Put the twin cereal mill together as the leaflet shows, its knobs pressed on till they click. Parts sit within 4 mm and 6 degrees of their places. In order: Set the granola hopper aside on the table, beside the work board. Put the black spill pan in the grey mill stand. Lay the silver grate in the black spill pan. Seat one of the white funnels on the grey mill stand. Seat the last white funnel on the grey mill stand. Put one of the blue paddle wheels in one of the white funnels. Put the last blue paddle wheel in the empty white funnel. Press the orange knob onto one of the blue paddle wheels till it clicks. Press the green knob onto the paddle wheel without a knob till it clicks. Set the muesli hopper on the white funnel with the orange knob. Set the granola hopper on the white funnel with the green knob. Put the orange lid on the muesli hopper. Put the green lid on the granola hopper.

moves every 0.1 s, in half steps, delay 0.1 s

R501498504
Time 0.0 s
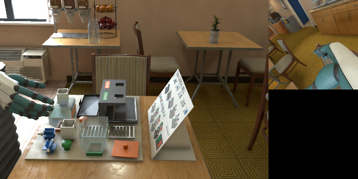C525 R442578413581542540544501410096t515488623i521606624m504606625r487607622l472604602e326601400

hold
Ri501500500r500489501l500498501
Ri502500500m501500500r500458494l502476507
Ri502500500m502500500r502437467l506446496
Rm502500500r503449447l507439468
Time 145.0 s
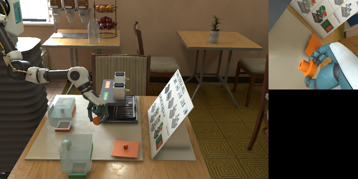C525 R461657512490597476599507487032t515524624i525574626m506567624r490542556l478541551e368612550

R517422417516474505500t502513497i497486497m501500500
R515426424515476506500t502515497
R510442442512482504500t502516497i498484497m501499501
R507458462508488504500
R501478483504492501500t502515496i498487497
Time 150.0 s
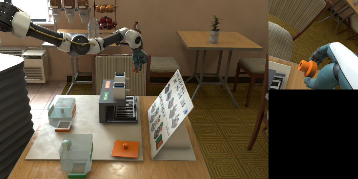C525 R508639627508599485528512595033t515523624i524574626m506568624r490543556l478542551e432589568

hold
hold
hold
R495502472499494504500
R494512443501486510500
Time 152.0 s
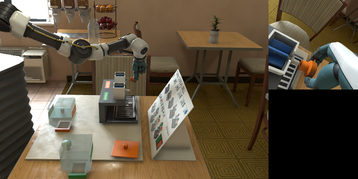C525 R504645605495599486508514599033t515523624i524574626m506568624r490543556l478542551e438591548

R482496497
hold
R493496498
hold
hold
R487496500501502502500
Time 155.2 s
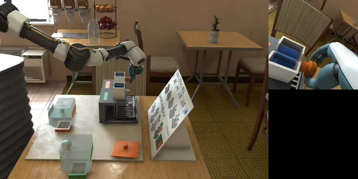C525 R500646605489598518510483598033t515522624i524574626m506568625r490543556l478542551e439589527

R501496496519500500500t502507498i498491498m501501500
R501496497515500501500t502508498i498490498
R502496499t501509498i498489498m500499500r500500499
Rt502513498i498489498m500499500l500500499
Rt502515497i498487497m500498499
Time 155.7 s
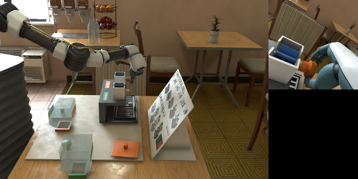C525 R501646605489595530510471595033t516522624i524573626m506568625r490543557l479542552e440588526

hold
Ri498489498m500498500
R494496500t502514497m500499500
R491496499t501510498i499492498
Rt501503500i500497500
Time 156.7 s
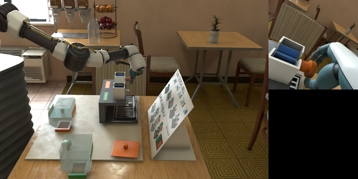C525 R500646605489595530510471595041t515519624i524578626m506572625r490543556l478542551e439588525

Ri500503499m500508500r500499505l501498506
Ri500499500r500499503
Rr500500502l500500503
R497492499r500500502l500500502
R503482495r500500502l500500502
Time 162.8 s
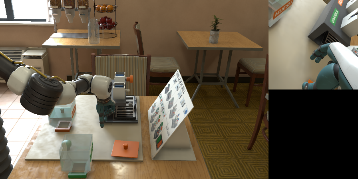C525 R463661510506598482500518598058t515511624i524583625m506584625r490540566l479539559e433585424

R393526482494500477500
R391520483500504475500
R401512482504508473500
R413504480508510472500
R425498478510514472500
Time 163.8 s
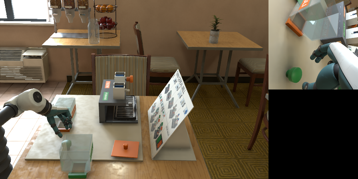C525 R426664498544589485526503596058t515511624i524583625m506584625r490540566l479539559e367617410

R489494491505508490500
hold
hold
hold
hold
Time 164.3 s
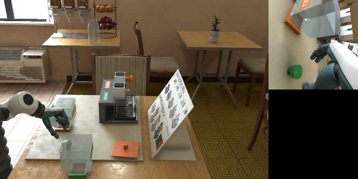C525 R425663496548587486530499596058t515511624i524583625m506584625r490540566l479539559e361616410

R497498503
R499502503
R505520503
R511540503497500499500
R515552501
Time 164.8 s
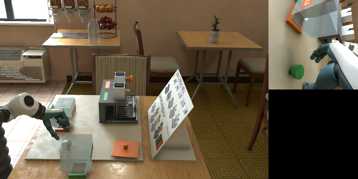C525 R426667496548587485530500596058t515511624i524583625m506584625r490540566l479539559e362617410

R515554501
R510544499
R506532500
R503516501
R501504502
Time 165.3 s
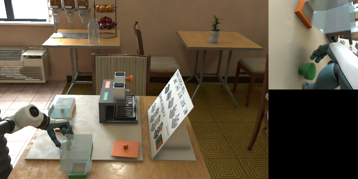C525 R428678496548586485530500596058t515511624i524583625m506584625r490540566l479539559e364618412

hold
Rt500508500i500493500m500493500
Rt500512500i500488500m500489500
Rt500512500i500488500m500489500
Rt500503500i500498500m500499500
Rt501515497i499494499m500494499r500501498l500500499
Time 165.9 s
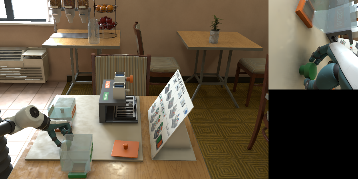C525 R428678496548586485530500596038t515520625i524573626m506574625r490540566l479539559e364618412

Rt503529491i498487497m500488496r500500497l501500497
Rt504536487i498481495m500482494
Rt503533488r500500497
Ri498480495m499481494r500500497l500500498
Rt502529490i498482495m499483495l500500498
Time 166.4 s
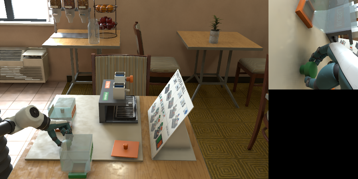C525 R428678496548586485530500596034t515524624i524573625m506573625r490540562l479539556e364618412

Rt502526492i498484496m500485496r500500497l500501498
Rt502523493i499487497m500488496l500501498
Rt501520495i499489498m500490497r500501497l500501498
R501498504t501517496i499490498m500491497l500501498
R502500506t501515496i499491498m500492497l500501498
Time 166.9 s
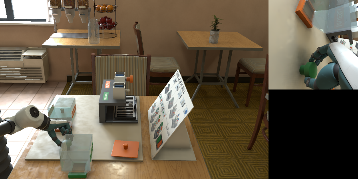C525 R429678496548586485530500596035t515523624i524572625m506573625r491541558l479541553e364618412

Rt501514497m500493498r499501499
Rt501516496m500493498
Rt502520495i499491498m500491498r499501499
Rt502523494i499489498m500490497r500501499
R501492504501500502500r500502499
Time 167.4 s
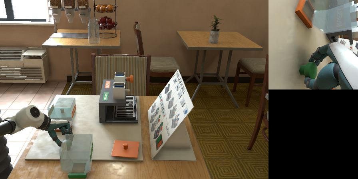C525 R429678496548586485530500596035t514522624i524571625m506572625r490542556l478541551e364618412

R506472506502500506500
R514458512504500513500
R524466522508500525500t503522494
R533484529509500533500t503521495i498490498
R538494532510500537500m500491497
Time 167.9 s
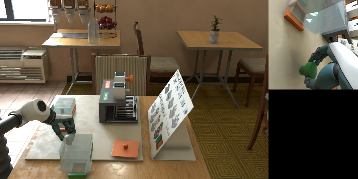C525 R433672500534594490529500596035t515522624i524571625m506572625r490543556l478541551e382614409

R537498530511500539500t502520495
R535498529511500539500
R535498531513500540500
R537498530513500540500t501519495
R537500528511500539500
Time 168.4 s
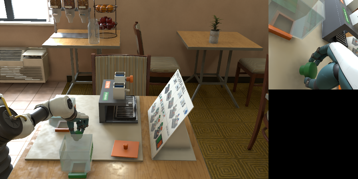C525 R442673507499600500529500596035t515522624i524572625m506572625r490543556l478541551e413600411

R534500527510500537500
R531500525512500536500
R531500525512500536500
R531500525509502535500
R532500527510502537500
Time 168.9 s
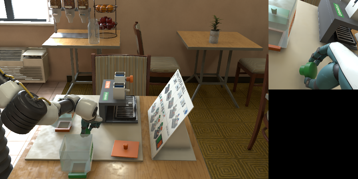C525 R450674514469595509529500596035t515522624i524572625m506572625r490543556l478541551e425595421

R533502529512500538500
R533502529512500538500
R530504528511500534500
R522508522509500527500
R513512515506500519500
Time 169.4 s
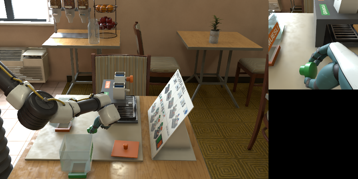C525 R457675521442579518529499596035t515522624i524572625m506572625r490543556l478541551e426604439

R504508507
hold
R498496501500500500500
hold
hold
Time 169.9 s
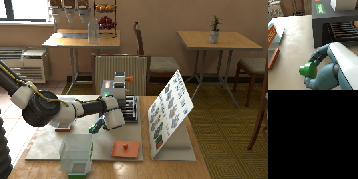C525 R458676522438576520529499596035t515522624i524572625m506572625r490543556l478541551e426606444

hold
hold
R497496499
R497496497
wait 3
R500506500501500504500
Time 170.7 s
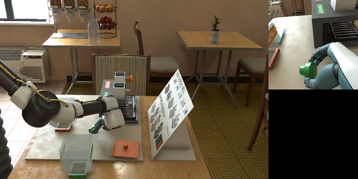C525 R458676522438576520529499596035t515522624i524572625m506572625r490543556l478541551e426606443

R499516498500500506500
R496518499
R496512501501500502500t501514497i499493498m500493498
R498506501t500505499i500497499m500498499
Rt500499500i500501500m500501500
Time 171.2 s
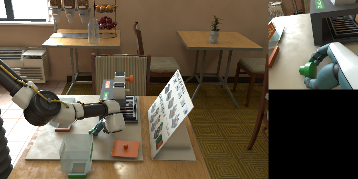C525 R458680522436574520529500596035t516522624i524572625m506572625r490543556l478541551e426608448

Rt499497500i500503500m500504500
Rt499496500i500505500m500505500
Rt499490500i500511500m500510500r500498503l500499502
R496496501t500492500i500509500m500507500l500498505
Rt500495500i500505500r500498507l500499504
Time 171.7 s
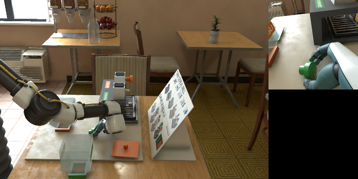C525 R458680521436574520529500596051t515514624i524580625m506580625r490542557l478541552e425608448

Rr500500504
R497496499i500499500r500500503l501500502
Rr500500502
R497494499498500492500r500500502
R496490501494500483500r500500502l500500502
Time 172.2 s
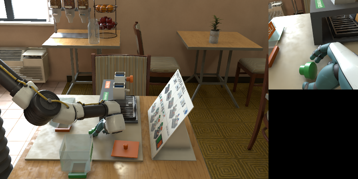C525 R458680521436574520529500596056t515511624i524582625m506583625r490541563l479540557e425608447

R494486502491500471500r500500502
R492484502489500466500
R492484501490500463500r500499501l500500501
R492486502490500463500
R490488503490500463500
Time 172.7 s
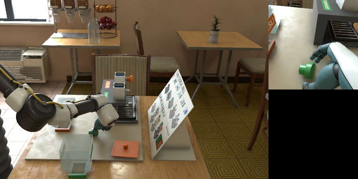C525 R458678521458590513529500596056t515511624i524582625m506583625r490540566l478540559e423606434

R491490505490500463500l501499501
R490490503488498462500
R492490502488498462500
R492490502488500462500
R492492502489500461500
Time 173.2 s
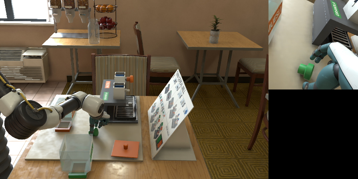C525 R457676522489599503528500596056t515511624i524582625m506583625r490540566l479539560e415610430

R492492502489500461500
R492492502489500461500
R493492504488498464500
R495494504489498468500
R497494503491500473500
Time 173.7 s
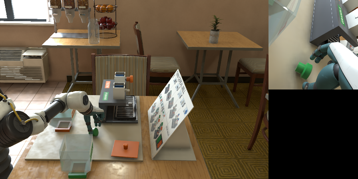C525 R457675522521598494528500596056t515511624i524582625m506583625r490540566l479539560e402620432

R497496503494500481500
R497496503497500490500
R498498501499500496500
hold
R498498501
